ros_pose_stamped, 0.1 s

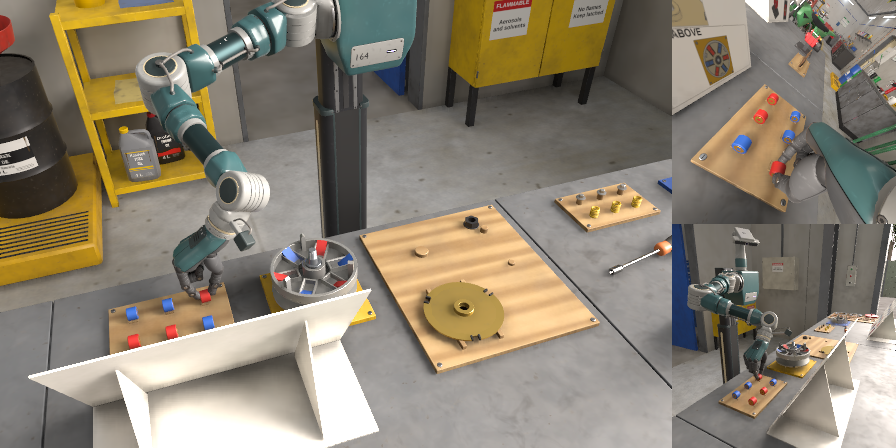R 495 -513 894, 0 0 -100, -7 -100 0, 4, tips 14 32 124, 16 58 125, 6 44 69, -10 40 61, -21 40 55. Base. Camera 1333 -544 1670, -74 27 -62, 36 93 -3
pose: {position: {x: 0.4953, y: -0.5134, z: 0.8944}, orientation: {x: -0.999, y: 0.033, z: 0.002, w: 0.002}}
gripper: {position: 0.0039}
thumb: {thumb_x: 0.0143, thumb_y: 0.0319, thumb_z: 0.1239}
index: {index_x: 0.0159, index_y: 0.0579, index_z: 0.1254}
middle: {middle_x: 0.0061, middle_y: 0.0437, middle_z: 0.0692}
ring: {ring_x: -0.0095, ring_y: 0.0400, ring_z: 0.0611}
little: {little_x: -0.0211, little_y: 0.0397, little_z: 0.0554}
base: {forward: 0.0000, left: 0.0000, turn_left: 0.000}

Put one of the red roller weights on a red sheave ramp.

pose: {position: {x: 0.4952, y: -0.5129, z: 0.9009}, orientation: {x: -0.999, y: 0.033, z: 0.002, w: 0.002}}
gripper: {position: 0.0000}
thumb: {thumb_x: 0.0203, thumb_y: 0.0663, thumb_z: 0.1079}
index: {index_x: 0.0227, index_y: 0.0244, index_z: 0.1067}
middle: {middle_x: 0.0060, middle_y: 0.0436, middle_z: 0.0671}
ring: {ring_x: -0.0096, ring_y: 0.0400, ring_z: 0.0590}
little: {little_x: -0.0210, little_y: 0.0397, little_z: 0.0537}
